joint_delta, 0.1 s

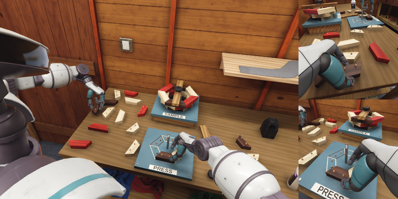R joints 82 60 -95 117 77 -32 36, 554 -100 77, -24 39 -89, 86 50 -1, 32, tips 22 22 153, 22 94 155, 9 53 89. L joints 57 68 -59 73 124 -78 -57, 568 500 38, -39 -24 -89, -53 85 0, 18, tips 21 -30 153, 23 -84 154, 9 -54 90. Torso joints 558. Base. Camera 3 -376 839, 63 49 -60, 62 -78 1

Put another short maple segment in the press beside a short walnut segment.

R512500509442692464251501t500499500i499500500m500501503 L509511509550495516555486t501491498i501510498m500500496 B500500500
